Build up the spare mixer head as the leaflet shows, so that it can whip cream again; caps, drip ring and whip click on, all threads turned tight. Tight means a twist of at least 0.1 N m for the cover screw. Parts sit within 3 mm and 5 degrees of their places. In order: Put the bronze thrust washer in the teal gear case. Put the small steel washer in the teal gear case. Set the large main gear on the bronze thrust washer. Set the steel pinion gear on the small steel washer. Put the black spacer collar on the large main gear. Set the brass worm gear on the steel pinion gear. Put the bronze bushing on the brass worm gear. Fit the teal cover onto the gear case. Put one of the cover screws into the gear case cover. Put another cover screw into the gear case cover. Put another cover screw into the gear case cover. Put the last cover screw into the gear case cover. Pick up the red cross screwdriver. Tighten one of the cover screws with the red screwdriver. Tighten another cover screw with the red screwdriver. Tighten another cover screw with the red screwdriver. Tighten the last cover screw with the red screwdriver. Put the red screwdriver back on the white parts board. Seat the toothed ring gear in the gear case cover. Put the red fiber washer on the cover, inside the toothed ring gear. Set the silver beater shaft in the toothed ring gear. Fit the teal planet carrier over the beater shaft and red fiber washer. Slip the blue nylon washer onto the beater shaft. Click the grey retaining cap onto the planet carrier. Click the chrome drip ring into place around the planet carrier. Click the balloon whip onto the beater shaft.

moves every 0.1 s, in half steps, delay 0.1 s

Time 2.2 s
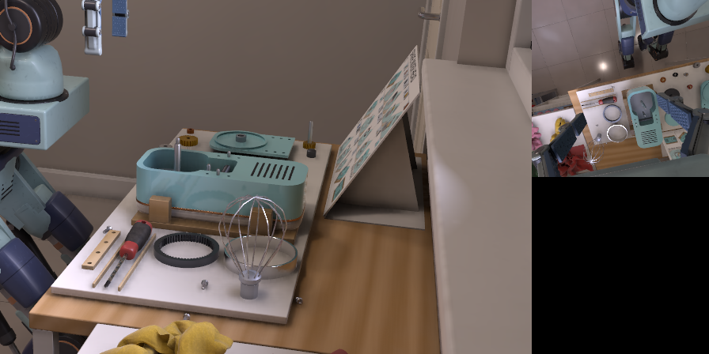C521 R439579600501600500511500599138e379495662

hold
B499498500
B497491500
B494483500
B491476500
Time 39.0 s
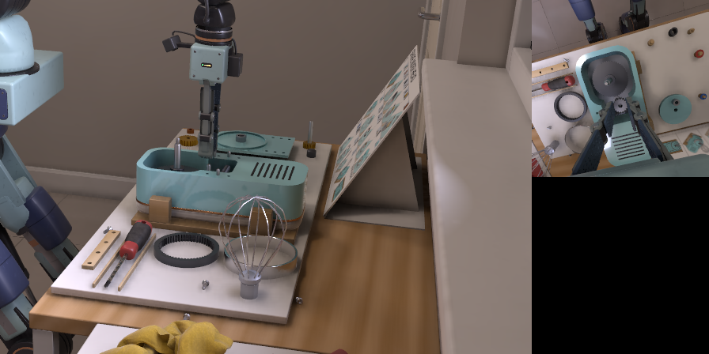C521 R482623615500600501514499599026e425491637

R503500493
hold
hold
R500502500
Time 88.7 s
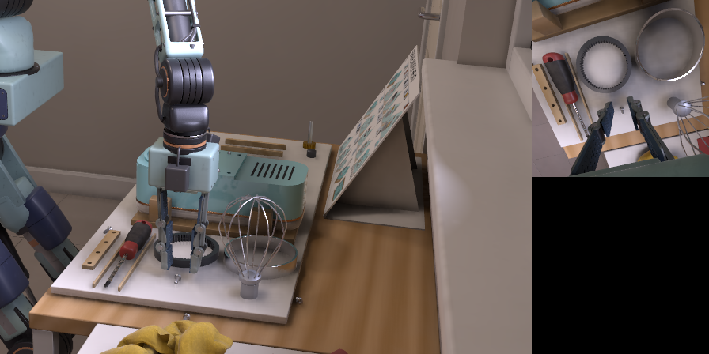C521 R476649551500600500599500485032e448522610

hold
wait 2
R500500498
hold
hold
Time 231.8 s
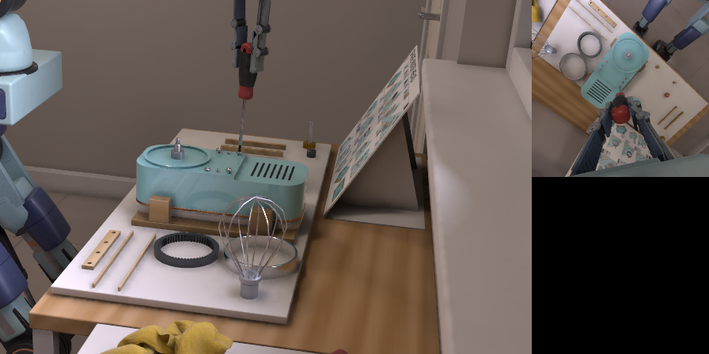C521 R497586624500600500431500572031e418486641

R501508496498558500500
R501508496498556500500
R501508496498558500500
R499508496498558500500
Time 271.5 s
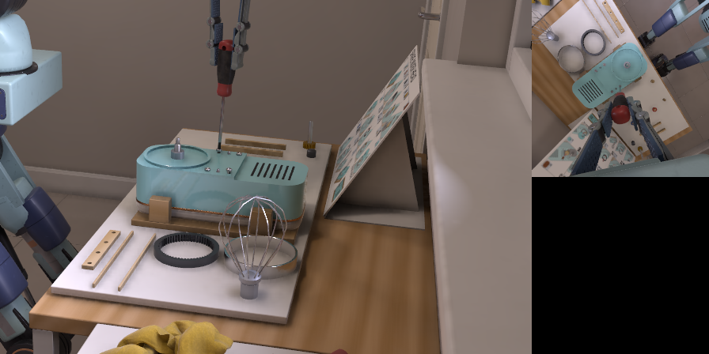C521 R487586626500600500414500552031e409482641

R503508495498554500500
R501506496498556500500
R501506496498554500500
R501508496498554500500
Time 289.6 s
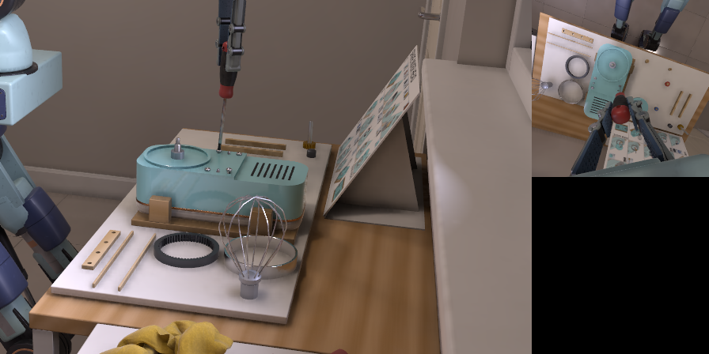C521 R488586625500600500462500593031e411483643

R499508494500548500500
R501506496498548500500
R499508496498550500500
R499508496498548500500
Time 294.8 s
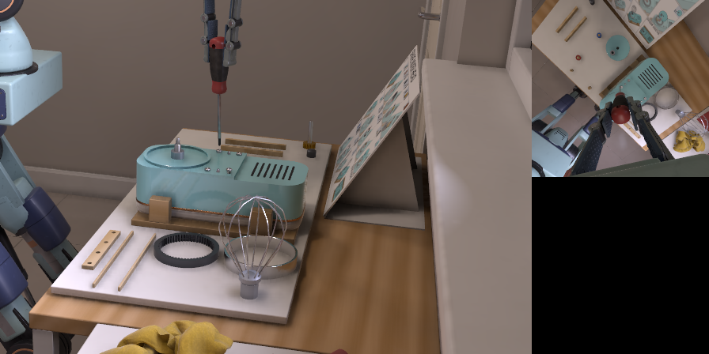C521 R484584625501600500587500450031e407481649

R502500502500398500500
R500500502500396500500
R502500502502396500500
R502500502502396500500
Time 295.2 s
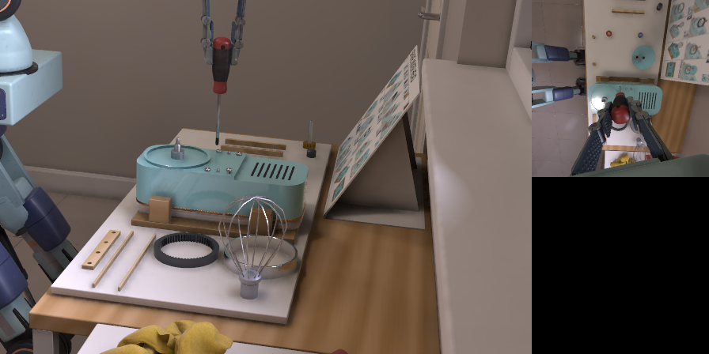C521 R484585626500600500596500526031e407481648

R502500502500396500500
R502500502500396500500
R502500502500396500500
R500500502500396500500
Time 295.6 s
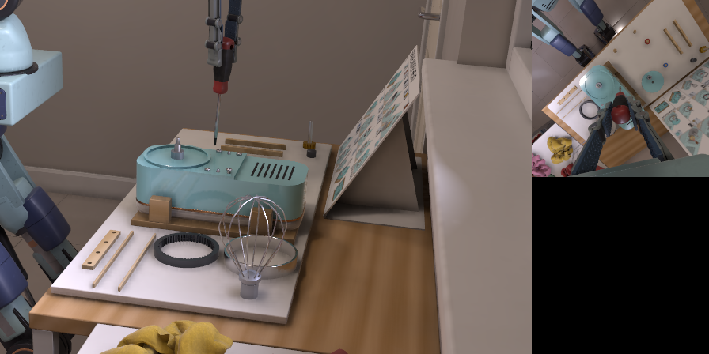C521 R485584626500600500550500587031e407481646

R500500502502396500500
R502500502502396500500
R502500502502396500500
R502500502500396498500
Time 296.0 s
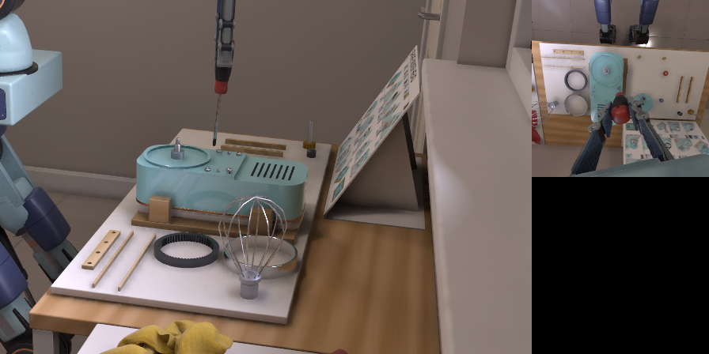C521 R485585626500600500473500596031e407481644

R502500502500394498500e500500500
R502498502500396500500
R502500502500396500500
R502500500502398500500
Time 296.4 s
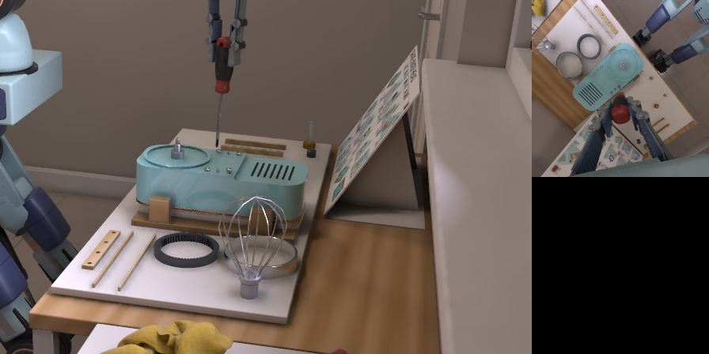C521 R486584627500600500413500549031e407481643

R500500502502404500500
R500500502500440498500
R500500500500478498500
R500498500
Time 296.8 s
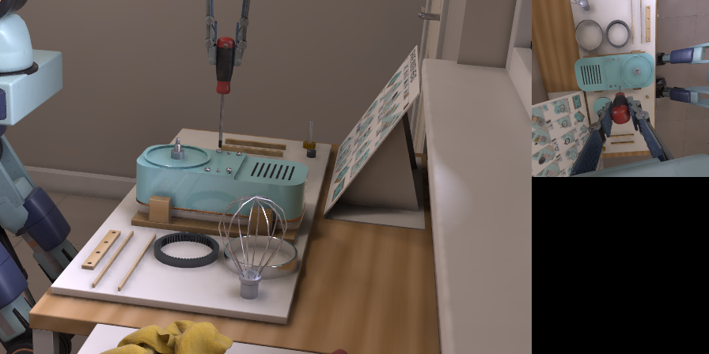C521 R486585627500600500400500494031e407481642

hold
R500500500
R498504500
R496510501
R498514500
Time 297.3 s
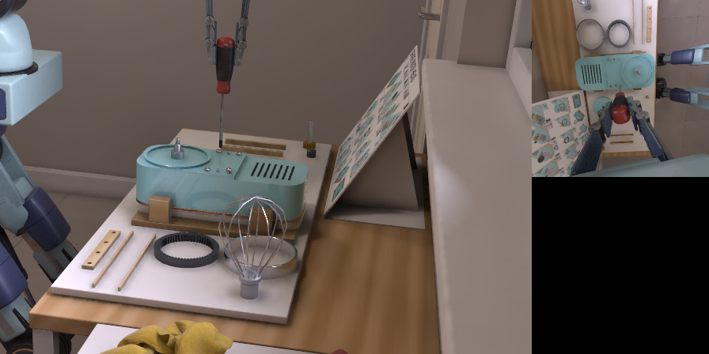C521 R486585627501600500400501494031e407481642

R498516500500504500500
R502512500500520500500
R504510499500538500500
R503508497500548502500
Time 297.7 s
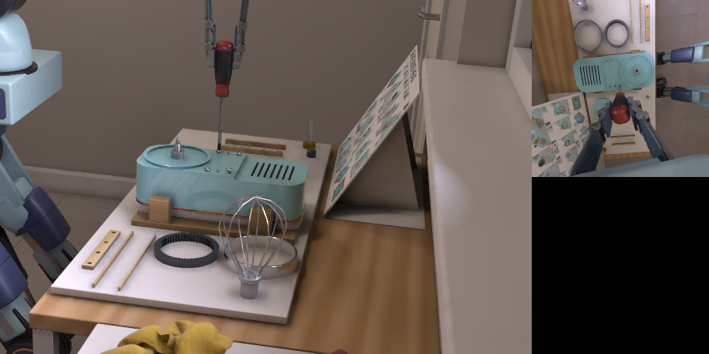C521 R486586627501600500400501500031e408482642

R503508497500548500500
R502508498500548500500
R503508497500548500500
R503508497500548500500
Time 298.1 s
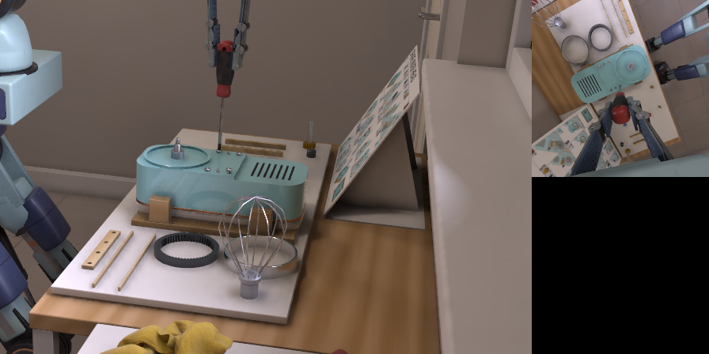C521 R487586627500600500406500535031e409482642

R502508498498548500500
R502508498498550500500
R501506496500550500500
R501508496500548500500
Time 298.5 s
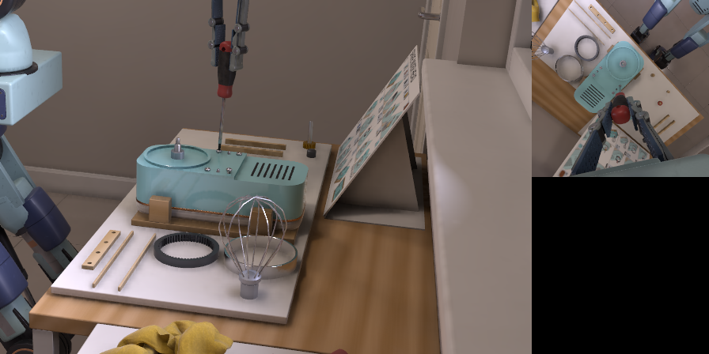C521 R487586626501600500425500567031e409482643

R501508496498548500500
R501508496498548502500
R501508494500548500500
R499506494498548500500
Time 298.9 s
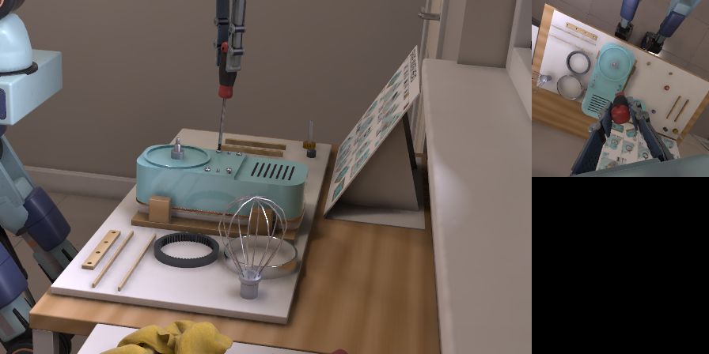C521 R488586625500600500454500589031e410482644

R499508496498550500500
R499508496498550500500
R499508494498548500500
R499508496498548500500
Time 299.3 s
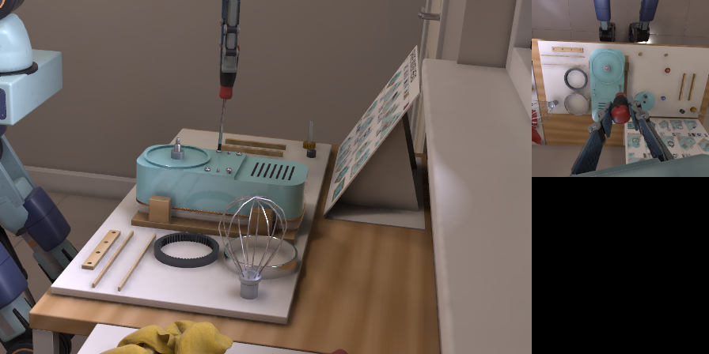C521 R488586625501600501489499599031e410482644

R499508494498548502500
R497508495498548502500
R497508495498550500500
R495508497498548500500
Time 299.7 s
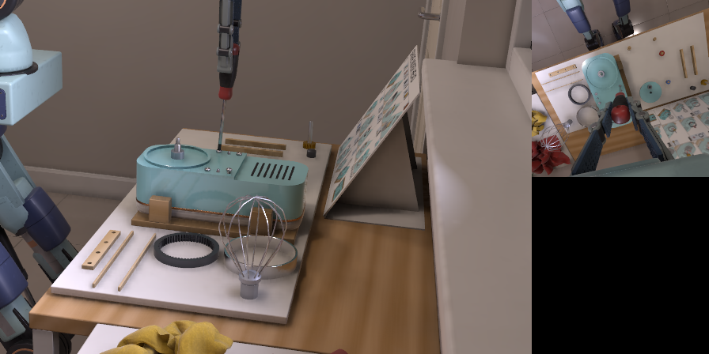C521 R488586624500600501525499597031e411483645

R497508497498548500500
R497508497498550502500
R497508497498548502500
R495508497498548500500
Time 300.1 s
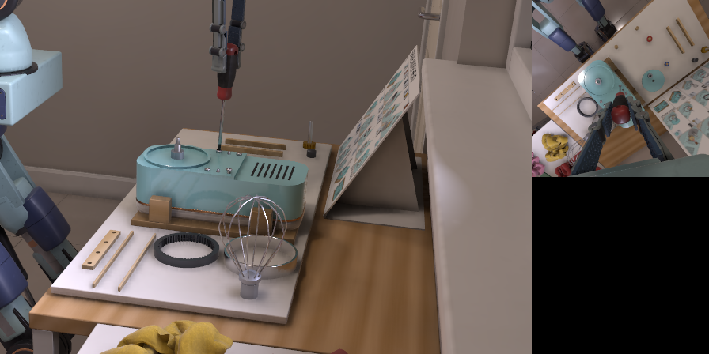C521 R487586623501600501558499581031e410482646

R495508497498548500500
R496508499498550502500
R496508499498550502500
R496508499498548500500
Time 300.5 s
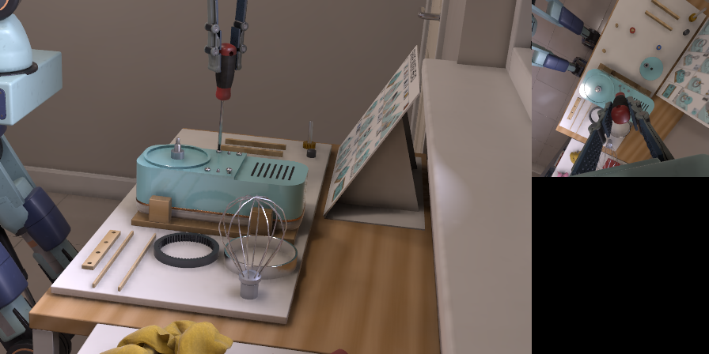C521 R486586623501600501583499555031e410482647

R495508497498548500500
R496508499498550502500
R496508499498550502500
R494508499498548500500
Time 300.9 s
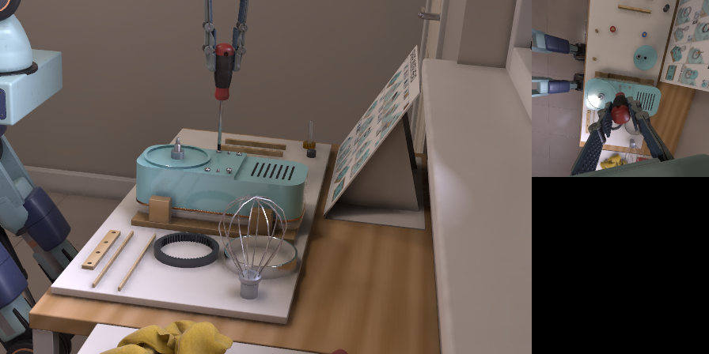C521 R486587623501600501598499522031e410482647

R494508499498548500500
R496508501498550500500
R496508501498550502500
R496508501498548502500
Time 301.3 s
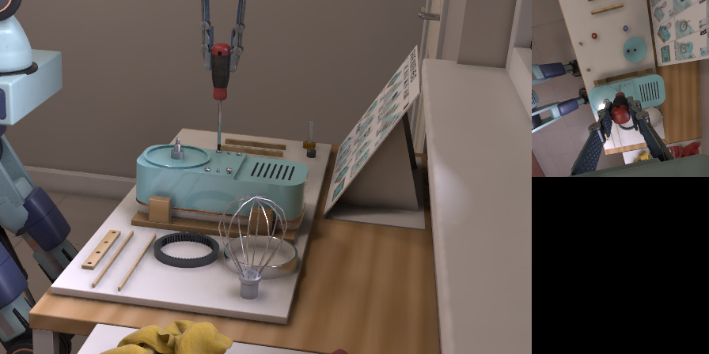C521 R485587623501600501599499486031e409482648

R496508501498548500500
R496508501498548500500
R498506500500548500500
R498506502498550502500
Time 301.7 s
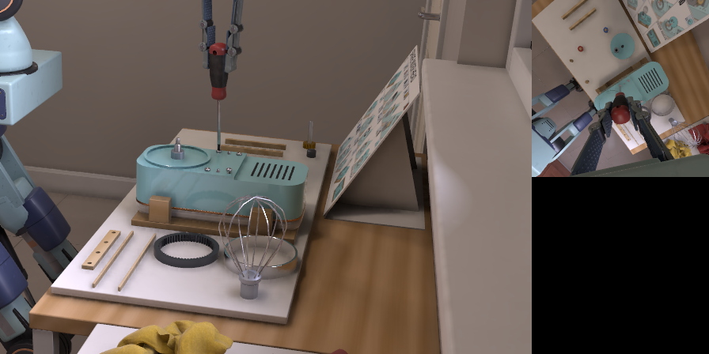C521 R484587623501600501587500452031e409482649

R498508502498550500500
R497508503498548500500
R498506502500548500500
R498508502498550500500
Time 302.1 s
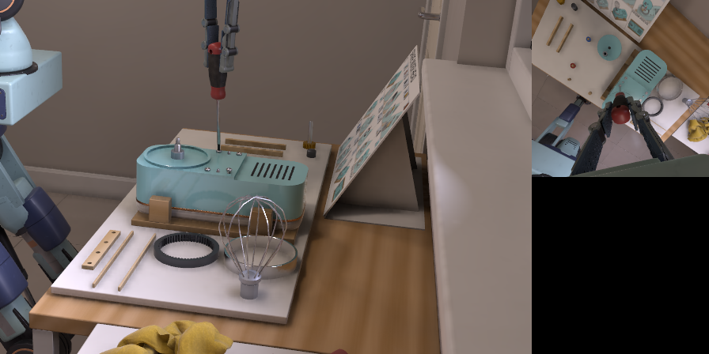C521 R483587624501600501564500424031e409482651

R498508502498548500500
R498506502498548500500
R500508502498550500500
R500508502498550500500
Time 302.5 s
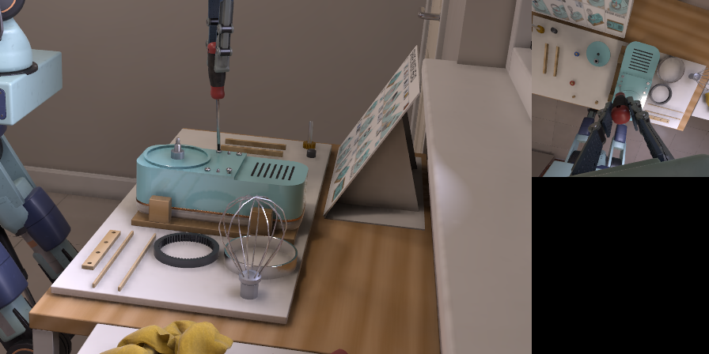C521 R483587624500600501533501406031e409482652

R500508502498546500500
R500508502498528500500
hold
hold
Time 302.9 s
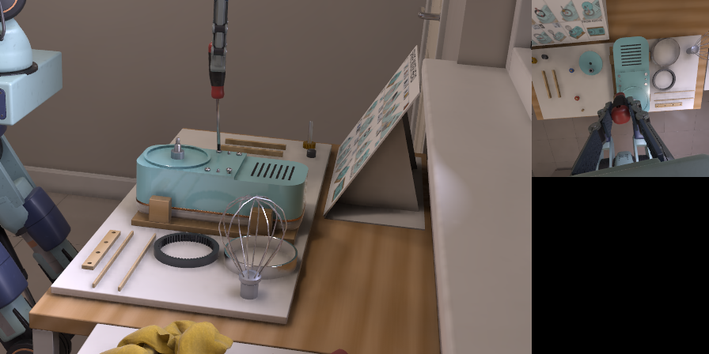C521 R483587625500600501503501400031e409482653

hold
R502496498
R502486500498494500500
R502486500500458500500
R502494502500418500500
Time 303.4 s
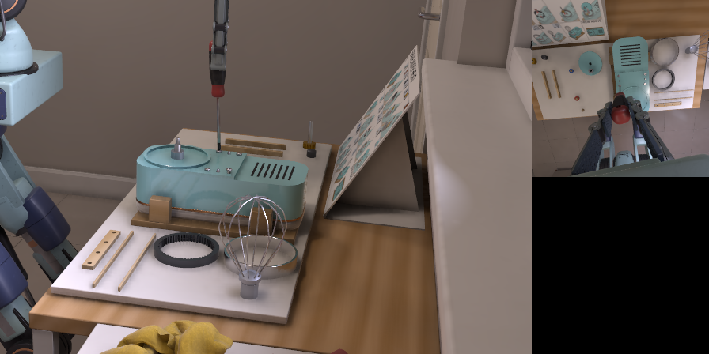C521 R483586625500600500505500400031e408482653

R502500502500400502500
R503500503502396502500
R502500502502396500500
R502500502502396500500
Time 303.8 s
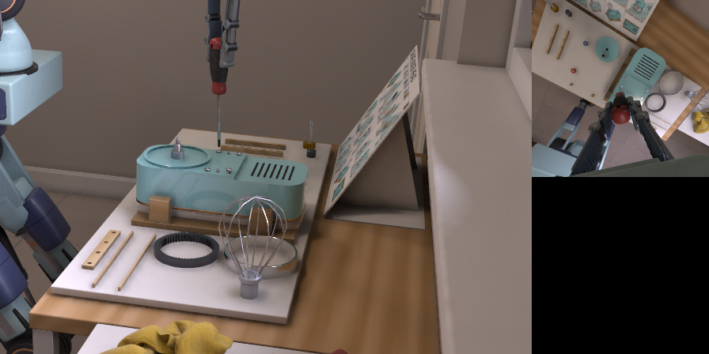C521 R484585625499600500567500426031e408482651

R500500502502396500500
R502500502502396500500
R502500502502396500500
R502500502502398500500
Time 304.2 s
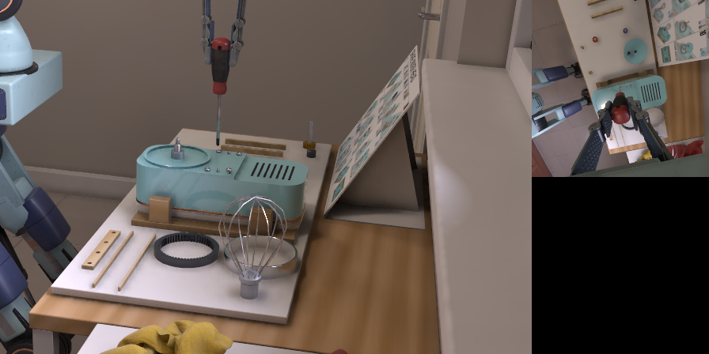C521 R484585626500600500600500497031e408482648

R500500502500396500500
R502500502500396500500
R502500502502396500500
R502500502502396500500
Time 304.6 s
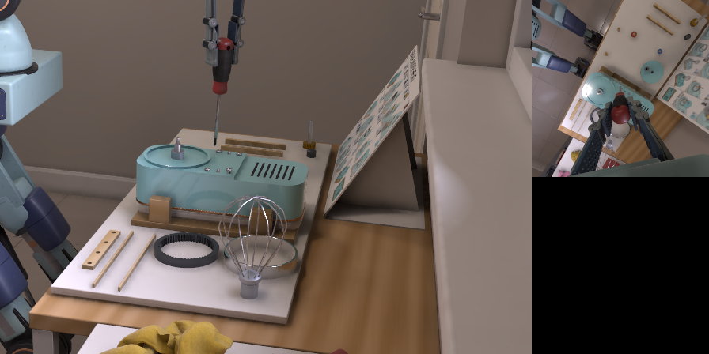C521 R485585626500600500573500568031e408482646

R502500502502398500500
R502500502500396500500
R502500502500394500500
R500500502502396500500
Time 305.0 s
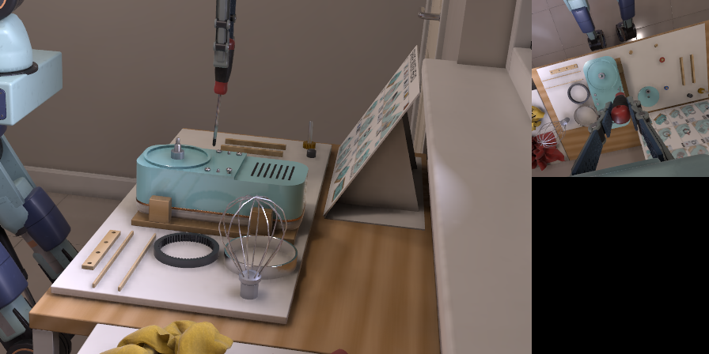C521 R485585626500600500503500600031e408482645

R502500502502396500500e502500500
R502500502502396500500
R503500503500398500500
R502500500500398500500
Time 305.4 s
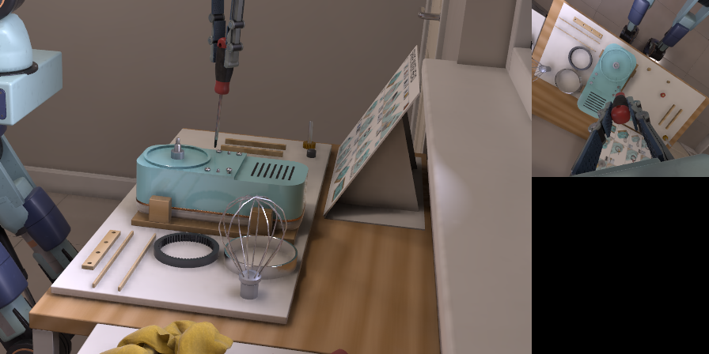C521 R486585627500600500431499572031e408482644

R502498500502396500500
R502500502502402500500
R500500502502440500500
R500500500500480500500
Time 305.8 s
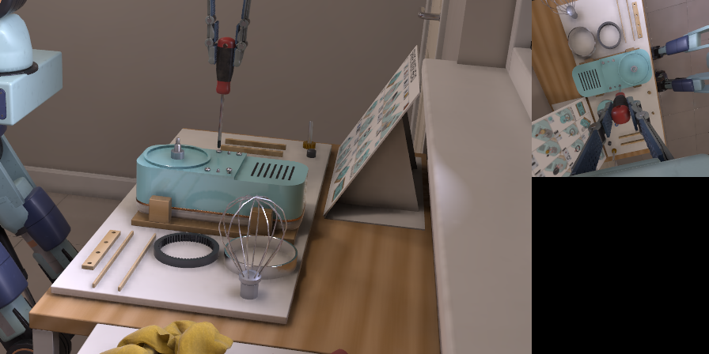C521 R486585627499600500400499504031e408482642

hold
hold
R498500502
R498508500
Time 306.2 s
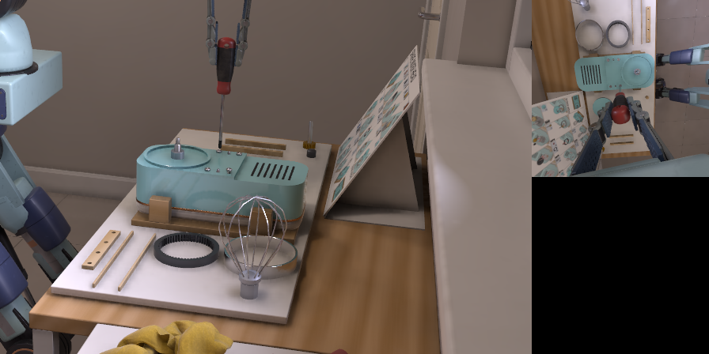C521 R486585627499600500400499495031e408482642

R498514500500504500500
R502514500500520500500
R502510500500536500500
R504510499500544500500
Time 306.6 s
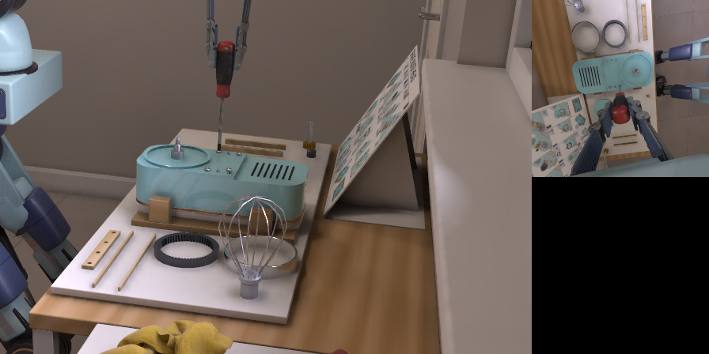C521 R486586627499600500400499505031e409482642

R504508499500548500500
R503508497500548500500
R503508497500546500500
R503506497500546500500
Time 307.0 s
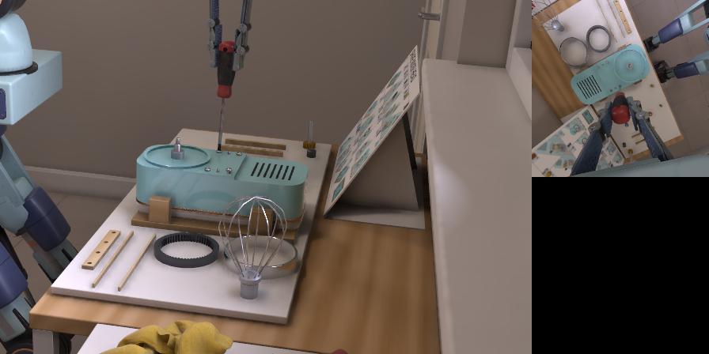C521 R487586627499600500408499539031e410482642

R503506497498548500500
R502508498500548498500
R501508496500546498500
R501508496498546500500
